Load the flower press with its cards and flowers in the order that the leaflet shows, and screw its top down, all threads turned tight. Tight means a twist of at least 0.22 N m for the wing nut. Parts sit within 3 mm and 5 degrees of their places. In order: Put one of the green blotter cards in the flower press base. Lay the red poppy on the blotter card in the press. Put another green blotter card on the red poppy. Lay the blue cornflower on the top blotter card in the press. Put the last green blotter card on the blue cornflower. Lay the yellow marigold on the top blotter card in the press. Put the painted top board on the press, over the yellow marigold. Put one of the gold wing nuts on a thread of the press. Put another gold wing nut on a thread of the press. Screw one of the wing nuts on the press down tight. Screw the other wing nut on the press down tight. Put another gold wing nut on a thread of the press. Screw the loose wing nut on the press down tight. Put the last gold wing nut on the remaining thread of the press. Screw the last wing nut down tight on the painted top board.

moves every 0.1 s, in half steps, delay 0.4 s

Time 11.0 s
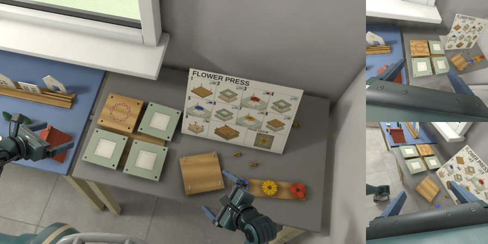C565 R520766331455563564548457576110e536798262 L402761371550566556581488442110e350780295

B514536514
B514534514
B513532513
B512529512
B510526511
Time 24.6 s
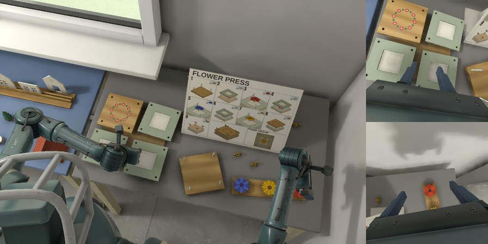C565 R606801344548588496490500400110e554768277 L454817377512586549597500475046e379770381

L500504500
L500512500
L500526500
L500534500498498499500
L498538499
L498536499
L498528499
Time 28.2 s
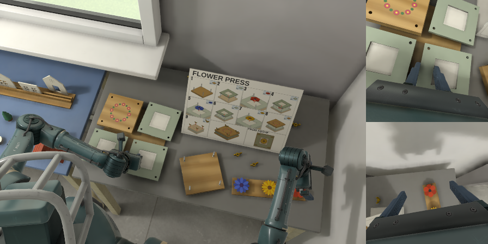C565 R606801344548588496490500400110e554768277 L453831377511586549597501477035e378775378

L500466500
L499484502
hold
L500500500
hold
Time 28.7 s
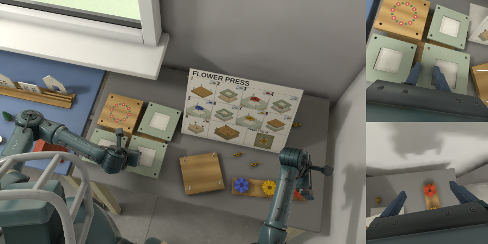C565 R606801344548588496490500400110e554768277 L453820377512586549597500476034e378771380

L503500499
L513500500500506500500
L525500500500516500500
L547498496498528499500
L569498494499540497500
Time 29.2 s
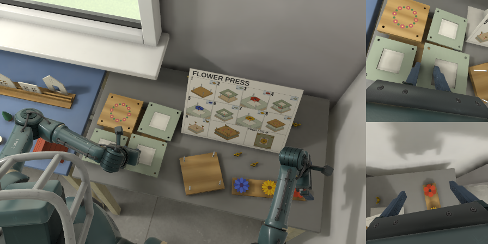C565 R606801344548588496490500400110e554768277 L453818377511586549597500476034e379770381

L586498494499550497500
L595498492499556497500
L600496490499558497500
L600496490497560497500
L598496489497560497500
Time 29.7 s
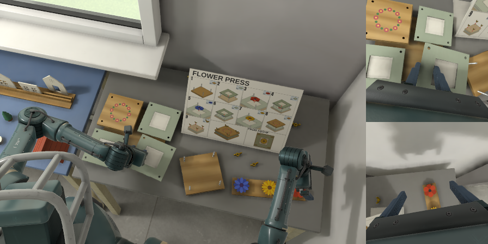C565 R606801344548588496490500400110e554768277 L463818377521587545591500459034e383769381

L597496491499560497500
L592496489499556497500
L583498490499550497500
L563502493499540497500
L545506495499528497500
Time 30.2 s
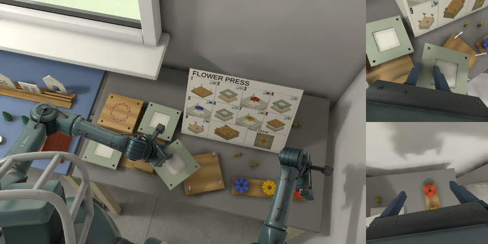C565 R606801344548587496490500400110e554768277 L491818375543587523553496415034e397763382

L523506499
L507506498500504500500
L500504500
hold
hold
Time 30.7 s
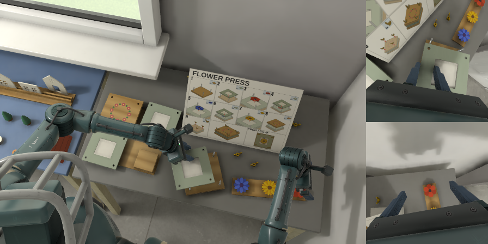C565 R606801344548588496490500400110e554768277 L508818373550587505520495402034e407761379

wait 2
L510502501
L522504503498500499500
L533506502496500499500
L537508503
L529510503499500497500
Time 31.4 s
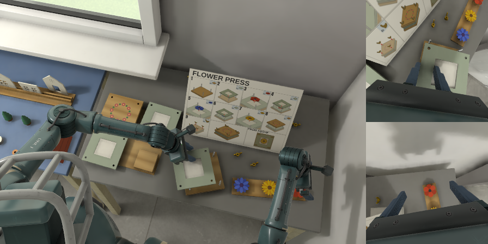C565 R606801344548588496490500400110e554768277 L509819373550587504518495402034e409761379

L514510502
L504508501
L502508501
L503506499
L502504501
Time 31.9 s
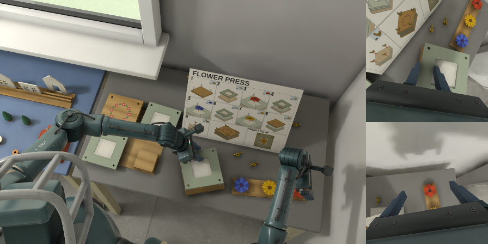C565 R606801344548588496490500400110e554768277 L516821374551586503518492402034e415763375

hold
L497502501
hold
L498502499
L499502497
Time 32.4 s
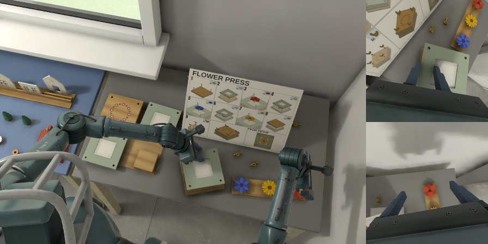C565 R606801344548588496490500400110e554768277 L517822374551586503518492402034e415764375

L501502496
L503502499
L504502501
L501504503
L497506501
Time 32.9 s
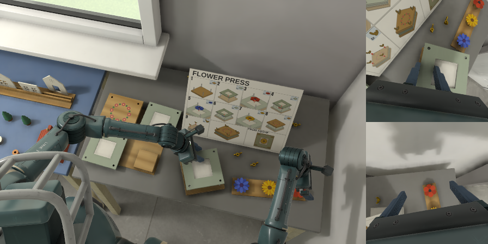C565 R606801344548588496490500400110e554768277 L517823374551586503518492402034e415764375

L497510501
L500510500
L500508500
hold
L500500500
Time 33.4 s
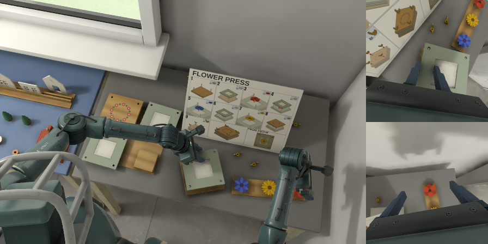C565 R606801344548588496490500400110e554768277 L517824374551586503518492402034e415764374

hold
hold
hold
L500508500
L500518500
